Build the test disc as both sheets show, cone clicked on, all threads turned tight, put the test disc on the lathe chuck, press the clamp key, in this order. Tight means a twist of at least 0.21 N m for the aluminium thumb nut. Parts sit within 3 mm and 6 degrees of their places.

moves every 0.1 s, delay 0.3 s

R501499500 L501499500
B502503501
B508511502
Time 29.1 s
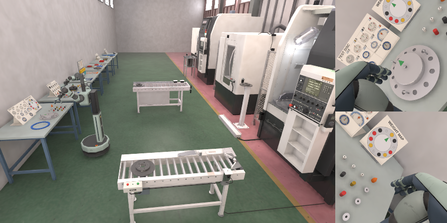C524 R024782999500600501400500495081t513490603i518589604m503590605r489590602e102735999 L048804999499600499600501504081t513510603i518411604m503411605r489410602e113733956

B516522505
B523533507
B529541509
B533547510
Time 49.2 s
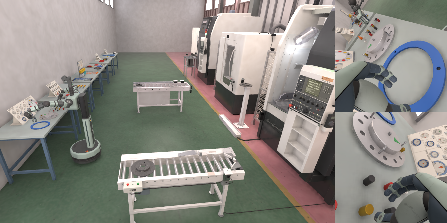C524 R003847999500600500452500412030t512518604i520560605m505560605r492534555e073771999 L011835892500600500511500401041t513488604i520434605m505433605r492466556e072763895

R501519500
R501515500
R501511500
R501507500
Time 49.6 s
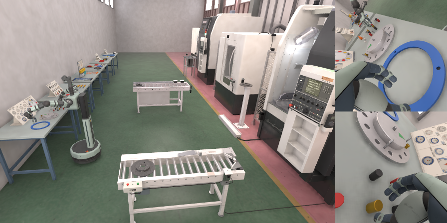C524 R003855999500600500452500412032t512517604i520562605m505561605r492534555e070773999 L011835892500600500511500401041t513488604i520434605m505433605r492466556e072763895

hold
R501500500
hold
hold
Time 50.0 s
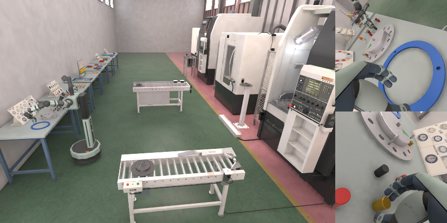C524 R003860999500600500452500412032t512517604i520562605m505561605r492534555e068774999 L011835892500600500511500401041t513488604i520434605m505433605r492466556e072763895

hold
hold
R501499499
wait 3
R502501500t500503500i500498500m500497500
R502502500t500507500i500494500m500493500
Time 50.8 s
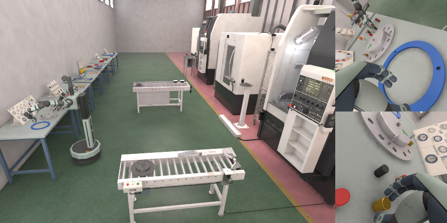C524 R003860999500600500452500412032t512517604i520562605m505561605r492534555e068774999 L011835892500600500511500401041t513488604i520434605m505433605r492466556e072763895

Rt500510500i500491500m500490500
Rt500510500i500490500m500495500
Rt500503500i500496500m500495500
Rt501498500i499500500m500499500
Rt501506498i499498499m500495498
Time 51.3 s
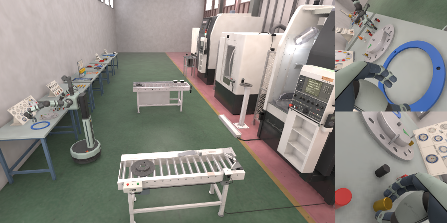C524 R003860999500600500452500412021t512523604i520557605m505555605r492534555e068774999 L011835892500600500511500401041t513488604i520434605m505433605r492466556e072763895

R501499500t502514495i499494498m499493497r500500498
R501495500t501514496m499494497
R501490500500499500500i499494498r500500497
R501481500500495500500i499493498m500494498e501497500
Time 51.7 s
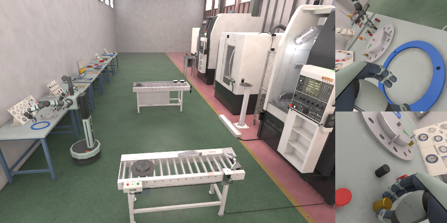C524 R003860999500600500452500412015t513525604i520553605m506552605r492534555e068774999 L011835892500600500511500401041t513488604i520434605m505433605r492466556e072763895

R502472499500491500500r500500498e500492498
R503464493500486500500t501513496i499492498m500494498r500500498
R504461484500482500500t501515495m500493497r500500498
R509471464500481500500t501517494i498491497m500492496r500500498
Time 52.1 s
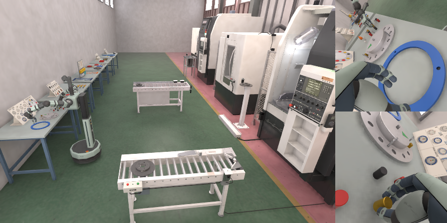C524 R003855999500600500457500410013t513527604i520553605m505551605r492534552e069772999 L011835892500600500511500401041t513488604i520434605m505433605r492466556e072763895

R513485446500482500500r500500498
R515494438500482500500t501518494i498490497m500491497r500501498
R516498436500481500500
R516499436500481500500e467492468
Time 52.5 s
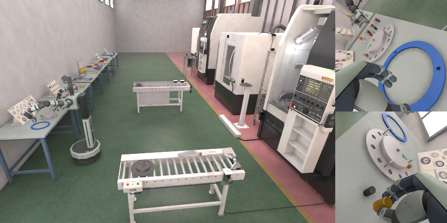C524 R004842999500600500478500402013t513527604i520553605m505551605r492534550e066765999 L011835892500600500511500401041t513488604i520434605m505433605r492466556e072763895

R516499436500481500500
R516499436499482500500m499491496r500501499
R516499436499482500500
R515499437499481500500
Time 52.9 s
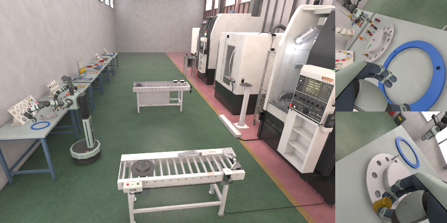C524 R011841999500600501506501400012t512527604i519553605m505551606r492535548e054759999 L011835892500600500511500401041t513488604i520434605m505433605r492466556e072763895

R515500438500481500500
R514502443500482500500e478504447
R513505450499482500500e482509451
R509514467499485500500
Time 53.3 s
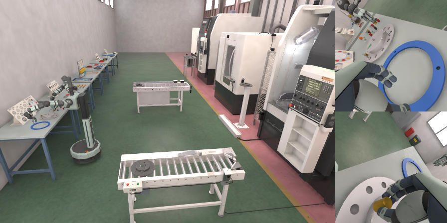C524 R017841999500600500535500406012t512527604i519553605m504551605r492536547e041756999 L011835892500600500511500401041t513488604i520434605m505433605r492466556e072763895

R505522482499489501500
R502522494499494501500
R501516500
R501508502
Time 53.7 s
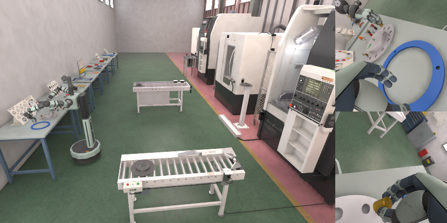C524 R022844993501600501558500418012t512527604i519553605m504551605r492536547e033759999 L011835892500600500511500401041t513488604i520434605m505433605r492466556e072763895

R501502502500500500500
hold
R501499501
hold
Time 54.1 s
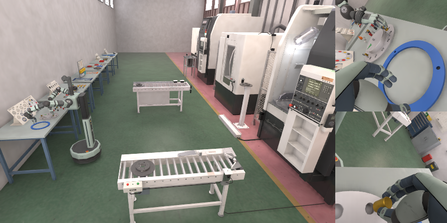C524 R023852991500600500562500422012t512527604i519553605m504551605r492536547e031763999 L011835892500600500511500401041t513488604i520434605m505433605r492466556e072763895

R501499501
Rt500517494i499489496r500501499
R501499502
hold
hold
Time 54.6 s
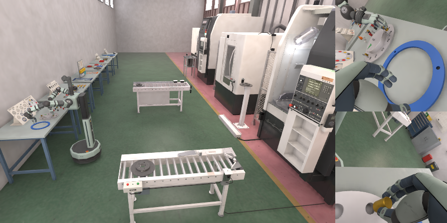C524 R023852991500600500562500422012t512527604i520553605m504551605r492536547e031763999 L011835892500600500511500401041t513488604i520434605m505433605r492466556e072763895

hold
R501504500
R502509500
R502511500
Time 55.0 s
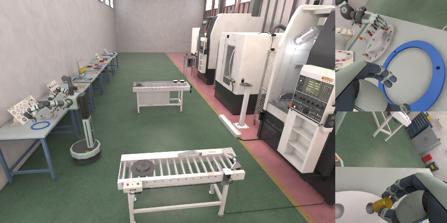C524 R023852991500600500562500422012t510527604i521552605m504551605r492537546e031763999 L011835892500600500511500401041t513488604i520434605m505433605r492466556e072763895

R501510500t503517494
R501509501
R501507501
hold
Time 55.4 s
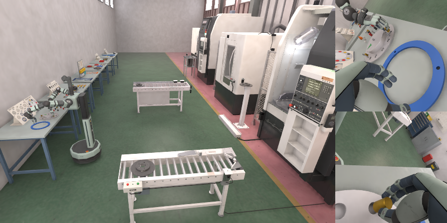C524 R023855991500600500562500422012t510527604i521552605m504551605r492537546e030765999 L011835892500600500511500401041t513488604i520434605m505433605r492466556e072763895

hold
hold
R501500501t502509498i499495499m500495498
R501501501t500501500i500499500m500499500
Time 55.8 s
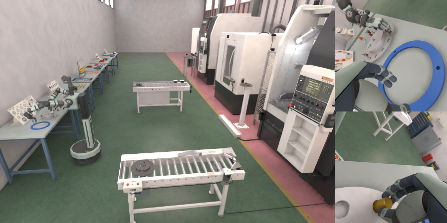C524 R023858991500600500562500422012t511527604i521552605m504551605r492537546e030767999 L011835892500600500511500401041t513488604i520434605m505433605r492466556e072763895

Rt500499500i500501500m500501500
hold
Rt500500499i500501500m500501500
R501499501t500500499i500501500m500501500
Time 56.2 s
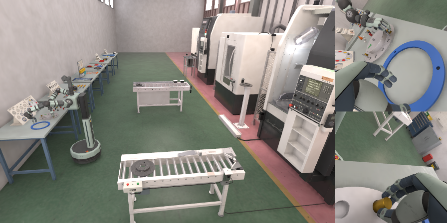C524 R023858991500600500562500422014t511525604i521552605m504551606r492537546e030767999 L011835892500600500511500401041t513488604i520434605m505433605r492466556e072763895

R501494501t500496500i500505500m500505500r500500501
R501487501t501493500i499507499m500507499r500499503
R501476502i499505500m501506500r500499505
R500467506t501497501
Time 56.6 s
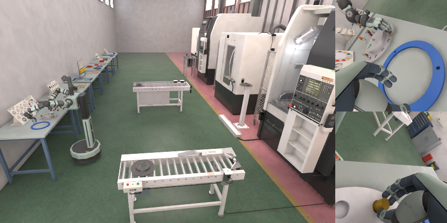C524 R023858991500600500562500422016t511524604i521554605m504553606r492537546e030767999 L011835892500600500511500401041t513488604i520434605m505433605r492466556e072763895

R494464520500505500500r500499505e509482524
R488468537500510500500r500499504e512485539
R482481553500514500500t501501500
R478493562500517500500r500499502
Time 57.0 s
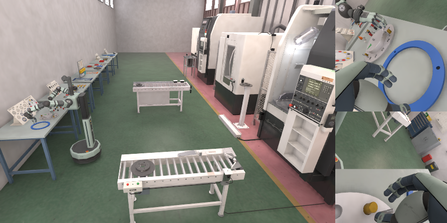C524 R022845994500600500560500420029t512518605i520560605m505559606r492535552e033759999 L011835892500600500511500401041t513488604i520434605m505433605r492466556e072763895

R477499564500518500500
R477500564500518500500
R477500564500519500500e520507539
R477499564500519500500e520509535
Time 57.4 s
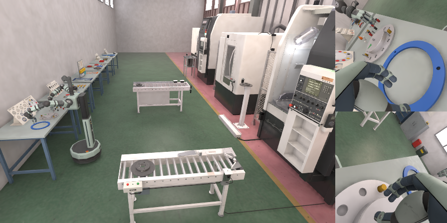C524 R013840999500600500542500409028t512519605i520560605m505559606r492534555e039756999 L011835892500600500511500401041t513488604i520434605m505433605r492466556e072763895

R477500564500518500500
R477500564500518500500
R477500564500519500500
R477499564501519500500
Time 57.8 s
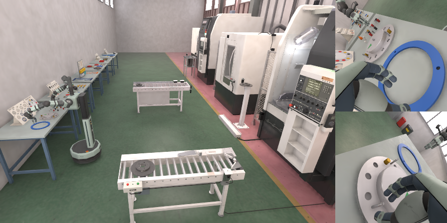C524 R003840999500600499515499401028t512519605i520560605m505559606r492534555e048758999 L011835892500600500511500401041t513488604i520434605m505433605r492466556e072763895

R477499563501519500500
R478500561500519500500
R481504554500518500500
R485508543501518500500
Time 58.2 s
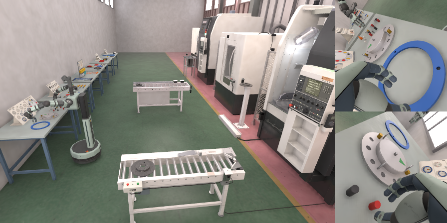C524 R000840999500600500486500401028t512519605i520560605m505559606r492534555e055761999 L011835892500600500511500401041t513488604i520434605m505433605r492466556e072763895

R491512526501516500500
R496514511500512500500
R500509503500506500500
hold
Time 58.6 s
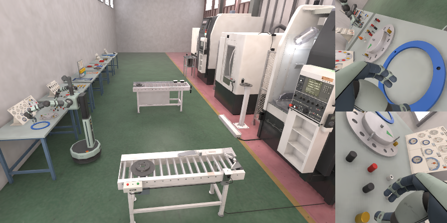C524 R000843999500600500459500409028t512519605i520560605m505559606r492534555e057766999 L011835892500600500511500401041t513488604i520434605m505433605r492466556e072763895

R501499499
hold
hold
hold
R501499499
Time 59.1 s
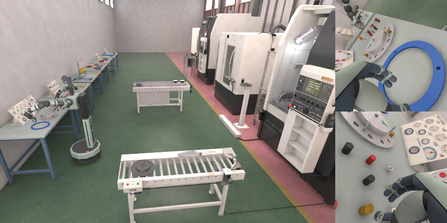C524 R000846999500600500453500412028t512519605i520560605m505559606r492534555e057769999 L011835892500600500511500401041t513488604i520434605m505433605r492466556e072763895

R501499498
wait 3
R501507500t500498500i500502500m500502500
R501515501
R501519501500501500500t500498500e495515500
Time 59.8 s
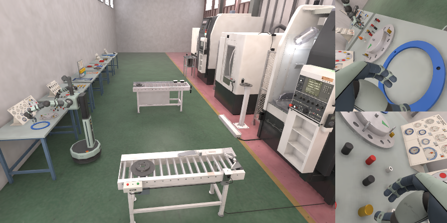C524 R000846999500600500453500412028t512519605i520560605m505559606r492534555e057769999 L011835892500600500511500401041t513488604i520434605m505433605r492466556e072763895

R501520501
R502519501
R501515500
R501510500500500501500
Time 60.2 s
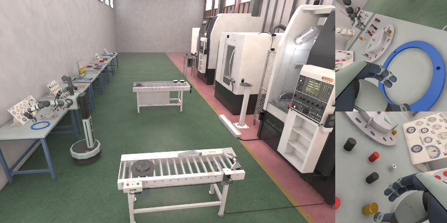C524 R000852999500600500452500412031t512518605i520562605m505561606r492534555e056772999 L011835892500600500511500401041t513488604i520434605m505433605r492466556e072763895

R501507500
hold
hold
hold
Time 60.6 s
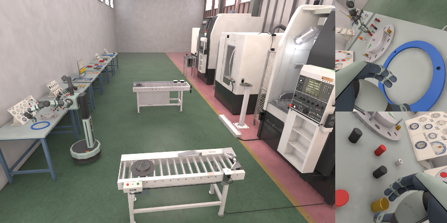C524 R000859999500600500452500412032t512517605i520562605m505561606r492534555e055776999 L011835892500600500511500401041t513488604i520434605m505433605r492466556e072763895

R502501500t500504500i500496500m500496500
Rt500508500i500493500m500492500
R501501499t500511500i500490500m500489500
Rt500505500i500494500m500494500
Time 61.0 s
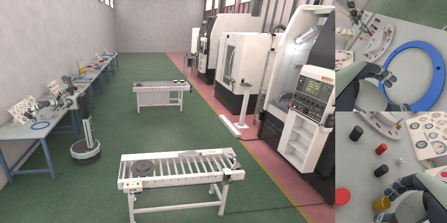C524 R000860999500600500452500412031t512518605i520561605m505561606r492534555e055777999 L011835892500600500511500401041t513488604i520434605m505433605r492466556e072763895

Rt500504500i500494500m500495500
Rt501504498i500498499m500497498
Rt501512496i499495498m500494497r500500498
Rt502519493i498492497m499491496
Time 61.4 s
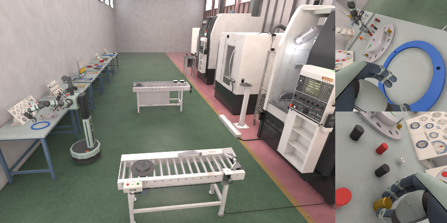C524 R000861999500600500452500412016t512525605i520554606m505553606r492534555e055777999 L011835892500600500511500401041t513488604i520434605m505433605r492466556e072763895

R501495500t502520493i498491497m499491496r500500497
R501489500i498490497
R502481500r500500498
R502474499500499500500r500500498
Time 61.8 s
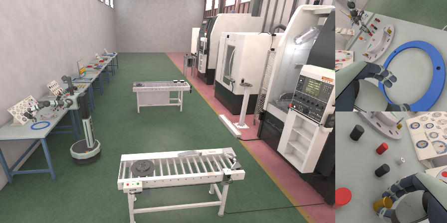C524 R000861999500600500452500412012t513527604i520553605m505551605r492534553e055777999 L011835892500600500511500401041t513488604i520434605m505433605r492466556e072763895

R503466495500493500500r500500498
R506462487500486500500
R512470469501479500500i499489496r500500498
R519483451501474500500
